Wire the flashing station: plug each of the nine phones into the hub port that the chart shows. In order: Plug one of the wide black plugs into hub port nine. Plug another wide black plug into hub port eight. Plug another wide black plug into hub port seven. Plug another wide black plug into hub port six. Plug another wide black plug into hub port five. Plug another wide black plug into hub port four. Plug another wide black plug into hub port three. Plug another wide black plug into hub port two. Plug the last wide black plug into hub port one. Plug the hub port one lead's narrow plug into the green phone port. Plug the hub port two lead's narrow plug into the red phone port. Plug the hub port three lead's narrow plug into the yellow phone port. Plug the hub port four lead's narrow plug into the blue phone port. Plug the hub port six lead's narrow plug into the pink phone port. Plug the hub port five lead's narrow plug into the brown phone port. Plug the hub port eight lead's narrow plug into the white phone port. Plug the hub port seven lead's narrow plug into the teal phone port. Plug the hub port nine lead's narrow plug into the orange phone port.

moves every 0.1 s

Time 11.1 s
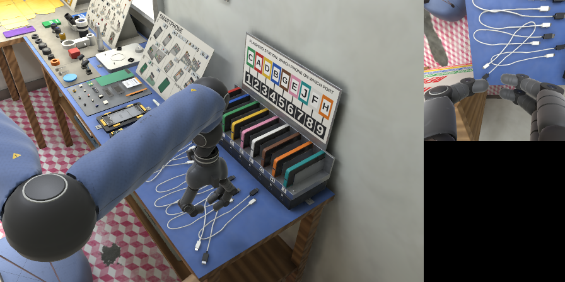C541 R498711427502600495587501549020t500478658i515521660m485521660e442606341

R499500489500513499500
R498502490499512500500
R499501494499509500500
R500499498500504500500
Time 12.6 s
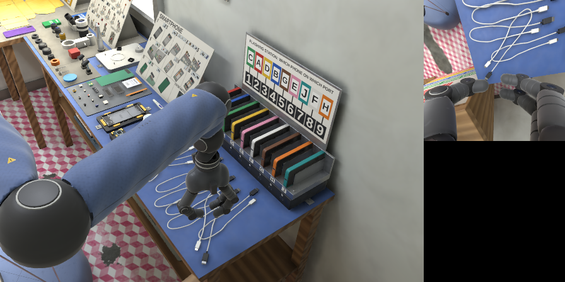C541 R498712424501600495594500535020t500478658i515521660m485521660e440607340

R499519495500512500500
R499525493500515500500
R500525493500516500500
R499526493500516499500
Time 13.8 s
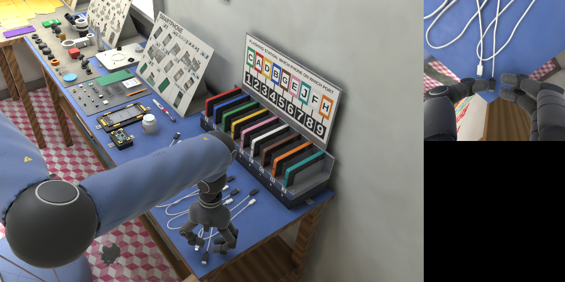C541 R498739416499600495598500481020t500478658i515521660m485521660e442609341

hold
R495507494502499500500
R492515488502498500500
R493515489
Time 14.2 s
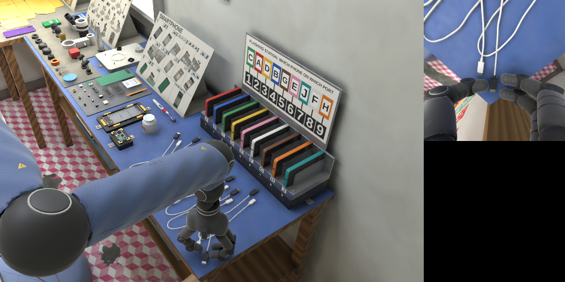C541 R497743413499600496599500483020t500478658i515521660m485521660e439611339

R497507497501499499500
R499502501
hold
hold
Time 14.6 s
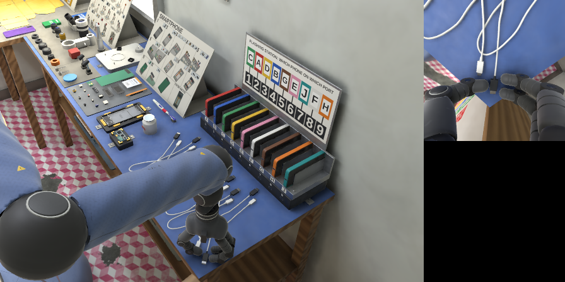C541 R497745413500600497599500484020t500478658i515521660m485521660e438612338

hold
hold
hold
R498500500
R498503500
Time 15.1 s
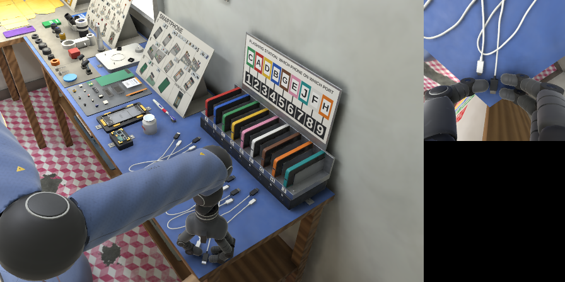C541 R497745413500600497599500484020t500478658i515521660m485521660e438612338

R499504500
R499504501
R499504501500500500500e503501504
R499498500e501500501
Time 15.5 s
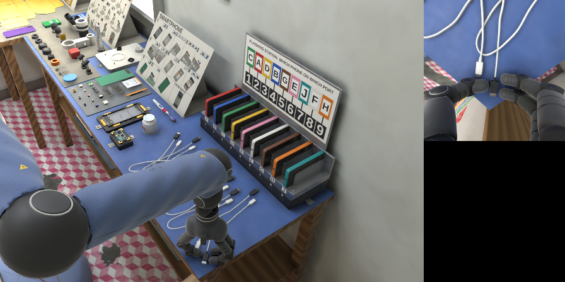C541 R497747413500600497599500484019t500478658i515520659m485520660e439612339

hold
hold
hold
R498498501
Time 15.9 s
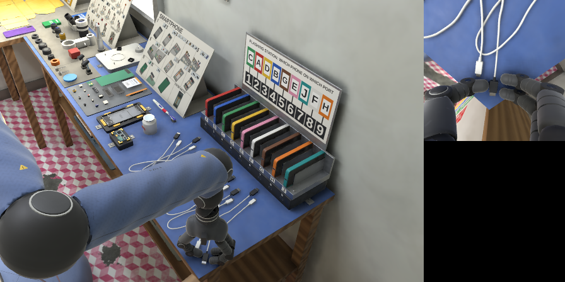C541 R497747413500600497599500484020t500478658i515520660m485521660e439612338

hold
R499498501
R500498504
R500499507
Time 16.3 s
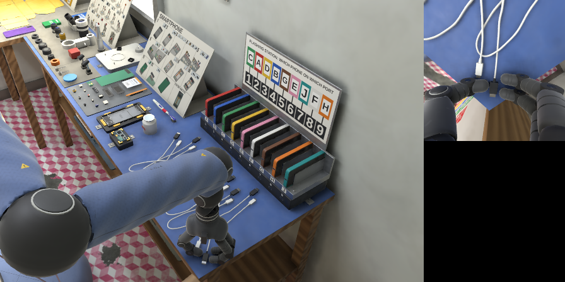C541 R497746414500600497599500484020t500478658i515521660m485521660e440611339

R500500507
R499500504
hold
Ri500501501
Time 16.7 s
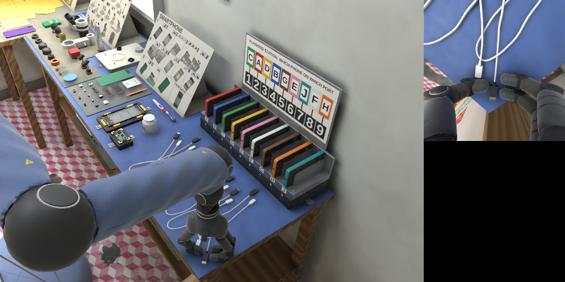C541 R497747415500600497599500484019t500478658i515520659m485521660e441611340

hold
hold
Ri500501502
Rt500505500i500496501m500495500
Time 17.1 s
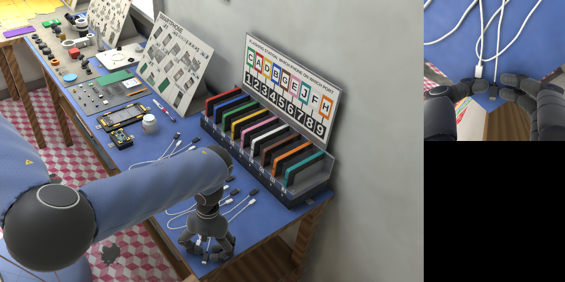C541 R497747416500600497599500484019t500478658i515520659m485520660e441611340

hold
Ri500496500m500495500
Rt500503500i500496500m500495500
Rt500498500i500496501m500501500
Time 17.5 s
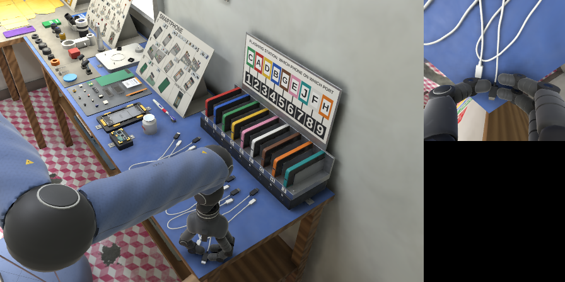C541 R497747416500600497599500484010t500483658i515515659m485516660e441611340

Ri500496501m500501500
Ri500496501
Ri500496500
Ri500496500
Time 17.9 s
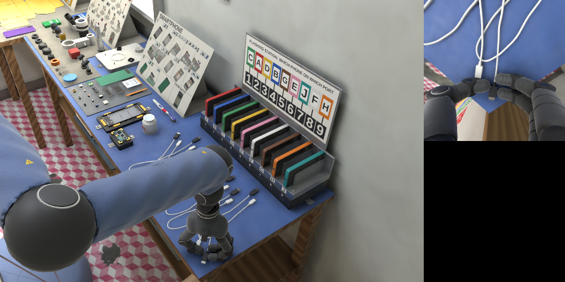C541 R497747416500600497599500484010t500481658i515510659m485517660e441611340

Ri500496500
Ri500496501
Ri500496501
Ri500496501
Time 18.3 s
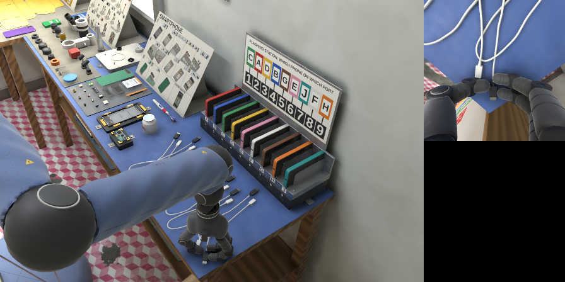C541 R497747416500600497599500484008t500480658i515506660m485517660e441611340

Rt500502500i500501500m500499500
Rt500506499i500499499m500496499
Rt500509496i500496497m500494497
Rt500509496i500494497m500493497
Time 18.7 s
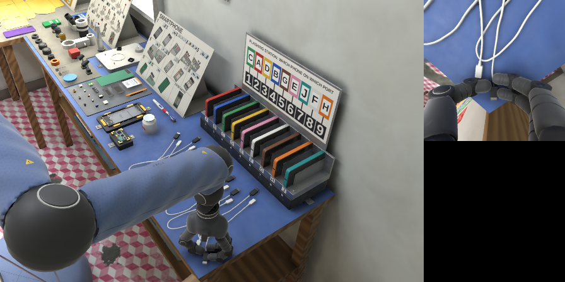C541 R497747416499600497599500484005t500483658i515505659m485516660e441611340

Rt500508496m500492497
R499499500
Rt500508496
Ri500494497
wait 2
R506492502500493500500
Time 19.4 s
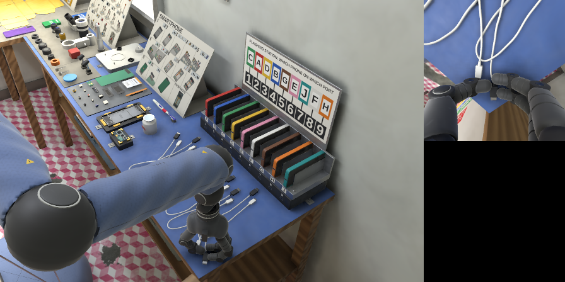C541 R497747416499600497599500484004t500483658i515504659m485516660e441611341

R514486504500484500500
R523486507500476500500
R528490508500471500500t500509495m500492496
R531493511500467500500
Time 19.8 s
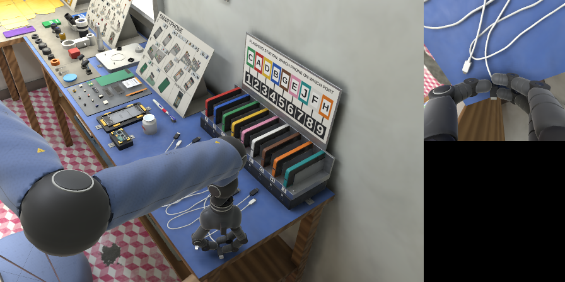C541 R508742418500600497598501521003t500484658i515504659m485516660e446608345

R532493513500466499500
R530494515500467499500
R527495515500468499500
R526495518500467499500
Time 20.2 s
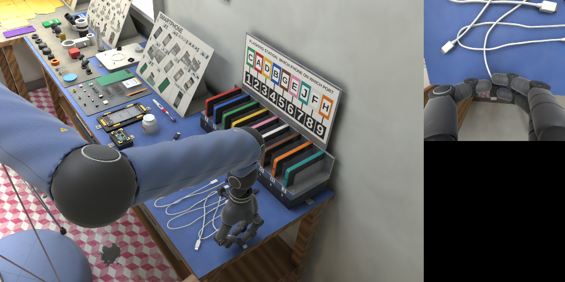C541 R521741425501600497577501564003t500484658i515504659m485516660e454604354

R525496519501466499500
R523497520501467499500e514517516
R523497521500467499500
R523497523500464499500
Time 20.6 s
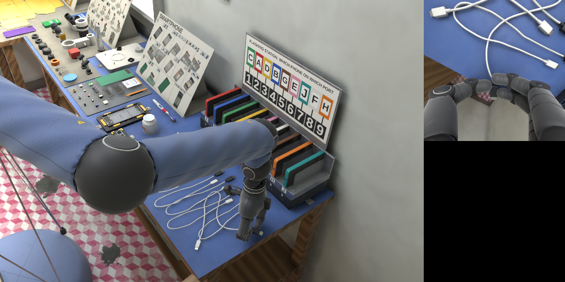C541 R531740434503600499538500593003t500484658i515504659m485516660e460606362

R523497526500464500500
R519497524500467499500
R517497524501466499500e516494526
R514497523501467499500
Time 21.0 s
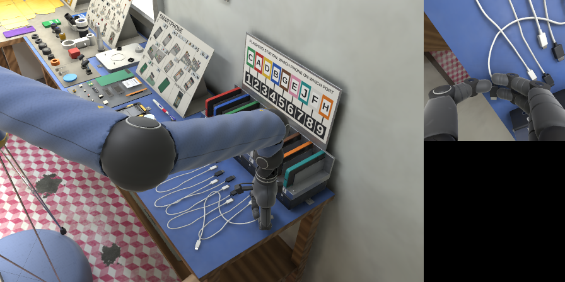C541 R539740443503600500489500599003t500484658i515504659m485516660e467605373

R513497522500467499500
R511500520500467499500
R511502520501467498500e510508519
R510503517501468498500
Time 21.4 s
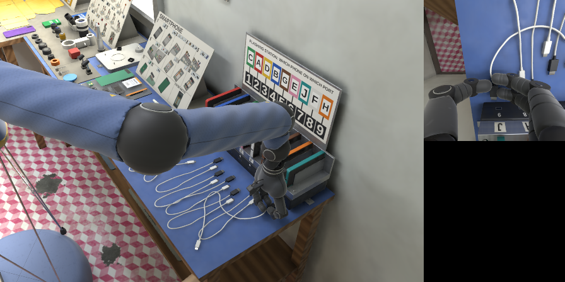C541 R545741452503600502444500583003t500484658i515504659m485516660e472605381

R507504513501472498500
R504501508500483498500
R501499503500494499500
Rt500508497i500495498m500493497
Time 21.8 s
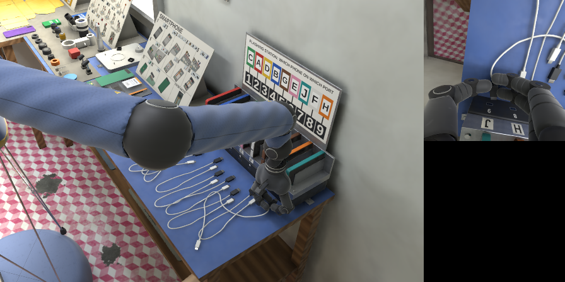C541 R547742455504600503428501570003t500484658i515504659m485516660e473605385

Rt500505498i500497499m500495498
Rt500504498i500498499
Rt500504498i500498499m500495498
R499498501501503501500
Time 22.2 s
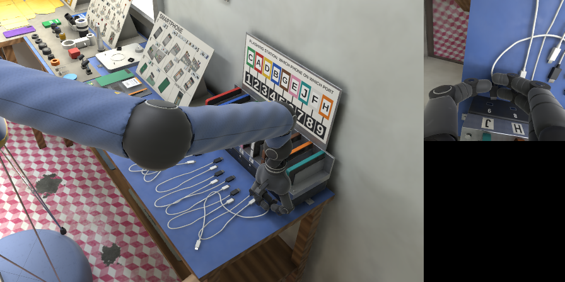C541 R547742455504600503429500570004t500484659i515505660m485516661e473605384

R499498503502508502500
R500498503503512502500
R500498503503514502500
R502497504502512502500t500505497i500496498m500495498
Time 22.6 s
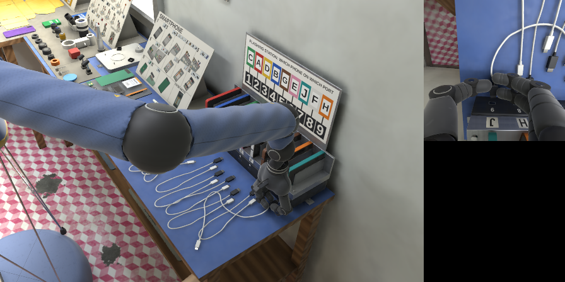C541 R547742456501600507442495581004t500484659i515505660m485515660e473607384

R504498505t500506497
R505499505m500494498
R504499504t500507496i500495497m500494497
R502499502
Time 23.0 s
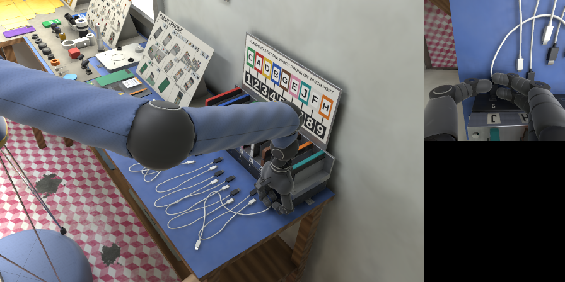C541 R549742458501600507444495583003t500484659i515505660m485515661e474608387

R501498502t500507496i500494497m500493497
Rt500508496i500494496m500492496
hold
Rt500509495i500493496
R501498502m500491496
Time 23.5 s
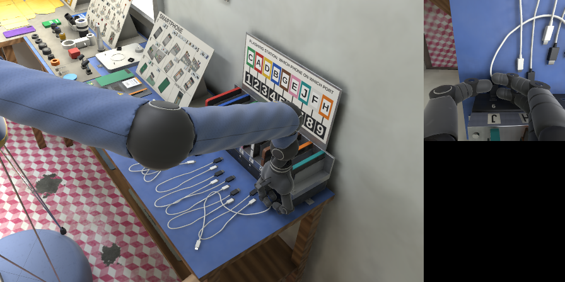C541 R549742458501600507444495583003t500484659i515504660m485515661e475608387

R502498503t500510495
Ri500493495
hold
hold
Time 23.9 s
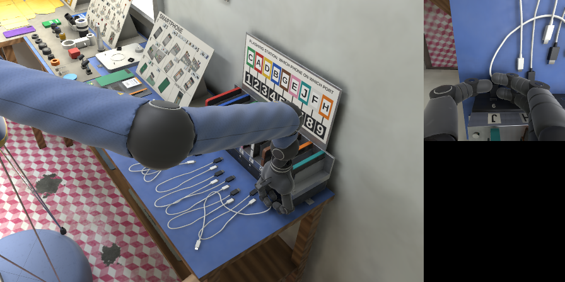C541 R549742458501600507444495583002t500484659i515504660m485515661e475608387

R498498500
R496497498501500499500
R494494496504500497500
R494490495506499495500
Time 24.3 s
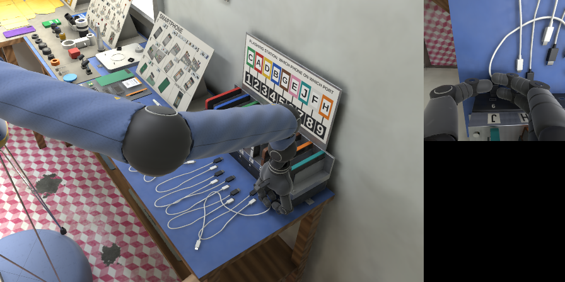C541 R548742457503599510444493582002t500485659i515504660m485515661e473608383

R495491496
hold
hold
hold
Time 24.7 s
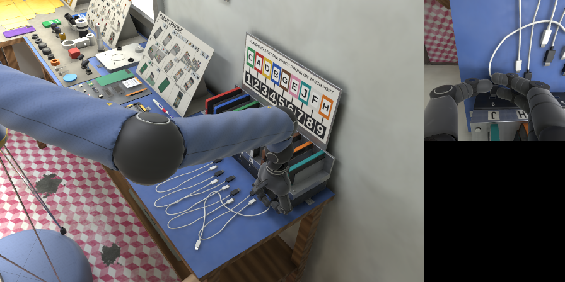C541 R548740457505599513443493582002t500485659i515504660m485515661e471608379

hold
hold
R497498498
R498498498
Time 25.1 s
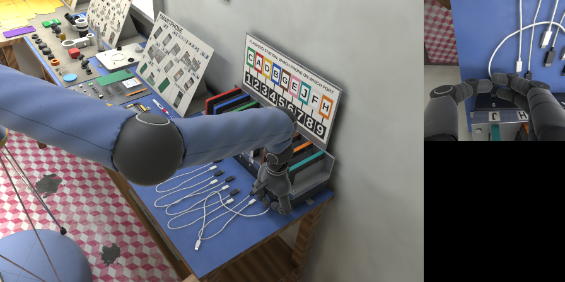C541 R548740456505599513443493582002t500485659i515504660m485516661e470608378

Re501499502
R499498500
hold
hold
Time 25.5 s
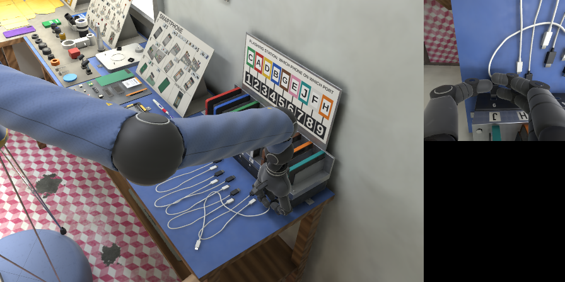C541 R548740456505599513443492582002t500485659i515504660m485516661e470608378

R500498501501500500500
R503498503503499499500
R504499504
R503500504
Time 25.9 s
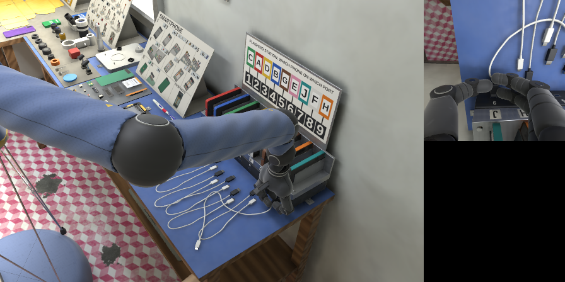C541 R549741457506599515442491581002t500485659i515504660m485516661e470608378

R502499503
hold
Ri500492496m500489495
hold
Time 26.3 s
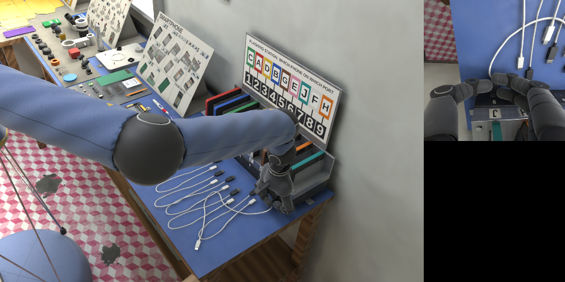C541 R550741458506599515442491581002t500485659i515503660m485516662e470608378

Rt500510494m500489494
Rt500515491i500488493m500485492
R500498501t500516490i500488492m500484491
R501498502i500488492
R501498502t500516490
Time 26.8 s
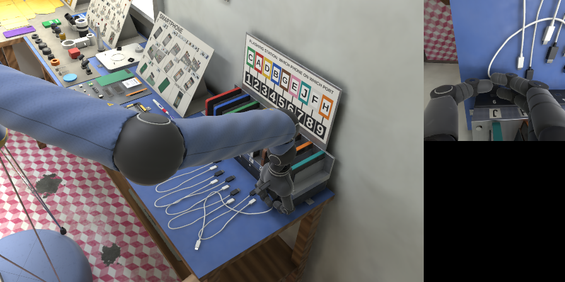C541 R550741458506599515442491581001t500485659i515502660m485516662e471608379

R502498503
R503498503i500488492
R504498504
R504498504
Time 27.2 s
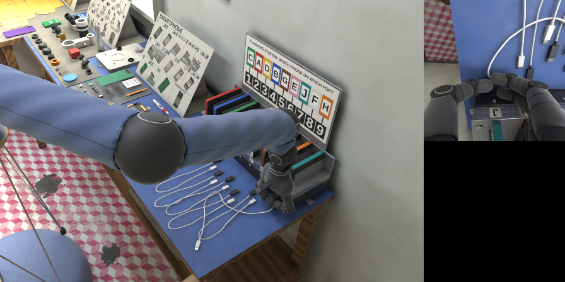C541 R550741458506599515442491581001t500485659i515502660m485516662e471608380

R505498505
R506498505
hold
hold
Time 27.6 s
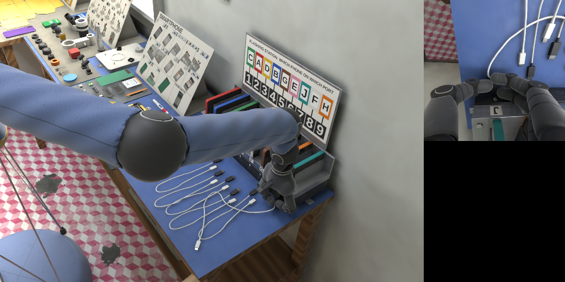C541 R552741459506599515442491581001t500486659i515502660m485516662e472609381

R502497503
R501497503i500489492
R500497502t500509493i500497495m500489493
R499497501t500500498i500510498m500498496
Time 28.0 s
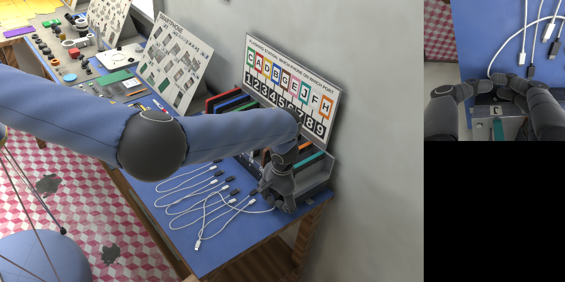C541 R552741459506599515442491581001t500486659i515503661m485516662e472609381

Rt500494500i500516500m500503498e502498504
Rt500493501i500515500
Ri500512501m500503499
Rt500498500i500504500m500502500
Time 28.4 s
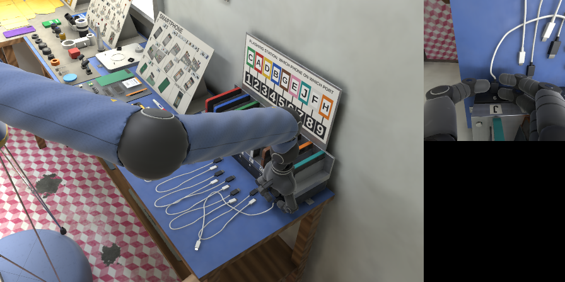C541 R552741459506599515442491581015t500480659i515517660m485518660e472607381

Rm500501500
Ri500499500
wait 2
R498498502
hold
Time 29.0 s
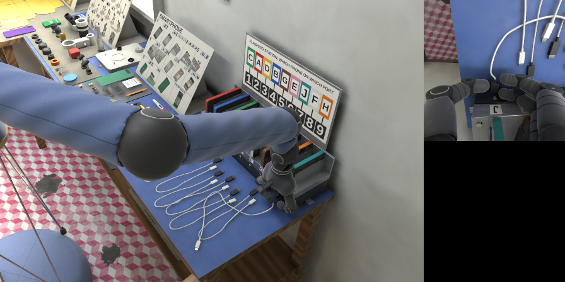C541 R552741459506599515442491581017t500479658i515519660m485519660e472607381

hold
R499498500
hold
Rt500499500i500501500m500501500
R493491502499499500500
R485483505498497500500
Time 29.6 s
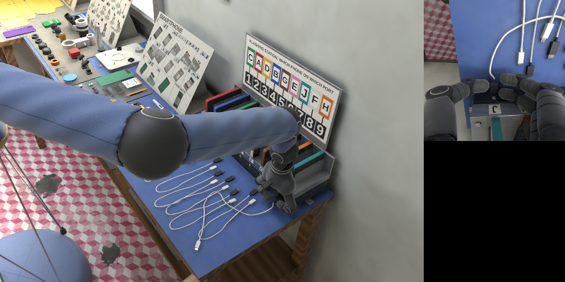C541 R551740459506599515442491581018t500479658i515520660m485520660e472607381

R474485515496492500500
R464494527493487500500
R464502530492486501500
R471503525493488501500e512494525
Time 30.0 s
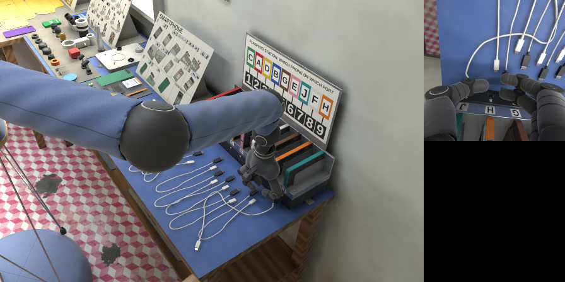C541 R538737468504600508430497571019t500478659i515520660m485520660e473605384

R483501513496493500500e507496516
R491498506
hold
hold
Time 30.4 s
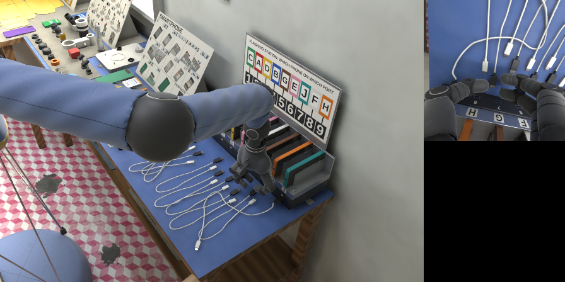C541 R534738472504600505426500567019t500478659i515520660m485520660e474603387

hold
hold
hold
R499499501
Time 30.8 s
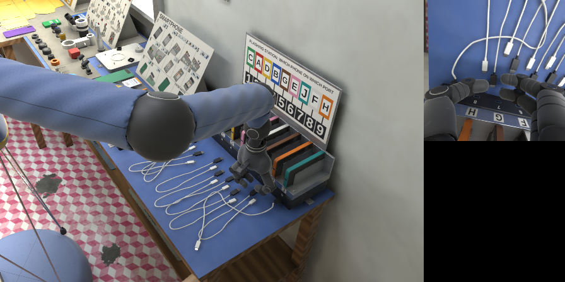C541 R534738472504600505426500567019t500478659i515520660m485520660e475603387

hold
hold
R501507501499504501500
R502516502498507502500
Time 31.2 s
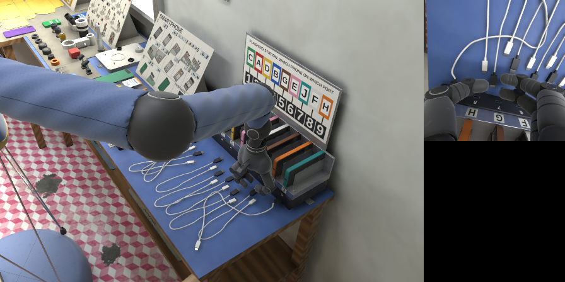C541 R534739472503600504427500568019t500478659i515520660m485520660e475604389

R502519502
R500514501499502500500
R498507500
R498502500
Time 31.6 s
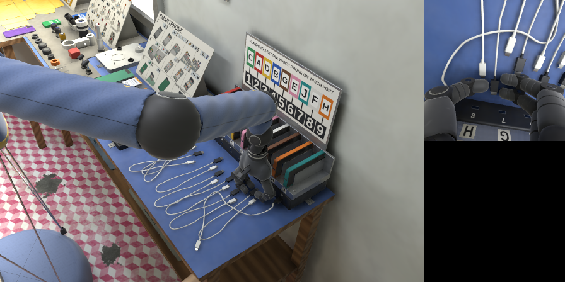C541 R535746472502600502430500572019t500478659i515520660m485520660e477607393

R495499497
R492499494
R493499495
R496499497
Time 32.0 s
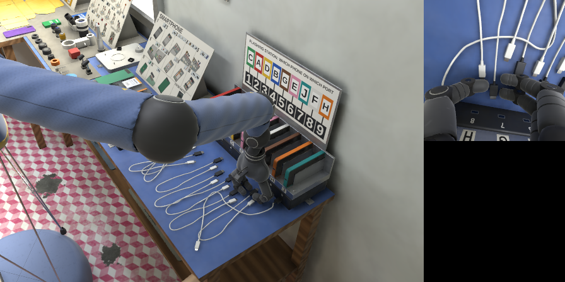C541 R533746471502600502430500572019t500478658i515520659m485520660e476607390

Ri500501501
hold
hold
hold
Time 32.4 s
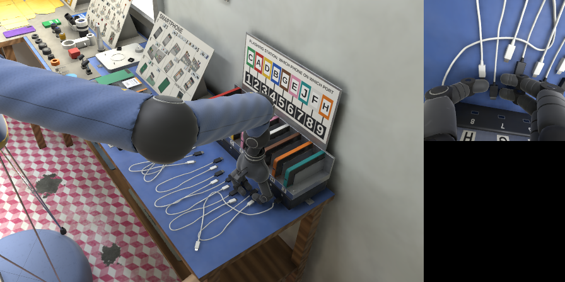C541 R533746470502600502430500572019t500478658i515520660m485520660e476607390

Ri500501501
hold
R498499500498499502500
R498497500494499506500i500501501
